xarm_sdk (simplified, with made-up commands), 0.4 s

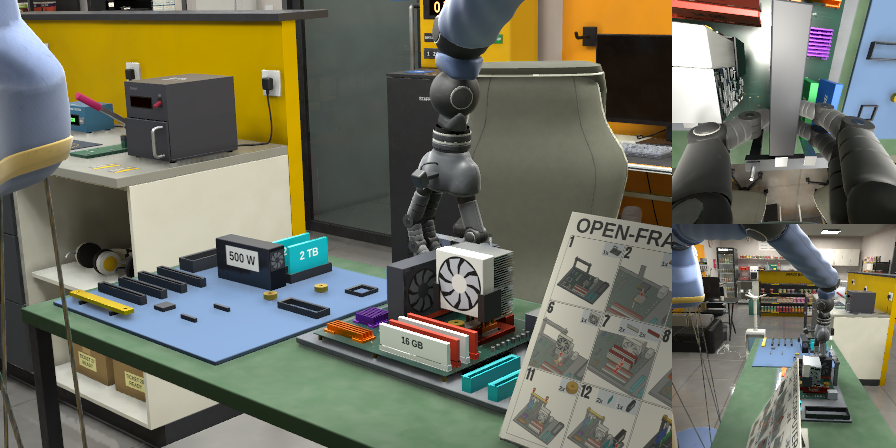R 613 -545 126, 5 10 -99, 45 89 11, 29, tips 0 -27 175, 15 24 177, -15 24 177. Base. Camera -961 -948 577, 91 34 -24, 34 -94 -4
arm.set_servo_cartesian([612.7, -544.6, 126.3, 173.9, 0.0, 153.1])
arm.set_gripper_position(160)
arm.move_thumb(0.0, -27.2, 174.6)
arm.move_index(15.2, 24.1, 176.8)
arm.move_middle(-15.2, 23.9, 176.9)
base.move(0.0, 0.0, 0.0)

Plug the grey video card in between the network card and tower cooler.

arm.set_servo_cartesian([614.7, -544.8, 131.4, 174.5, -2.5, 153.1])
arm.set_gripper_position(77)
arm.move_thumb(0.0, 12.1, 155.3)
arm.move_index(15.2, -7.5, 163.5)
arm.move_middle(-15.2, -8.6, 162.6)
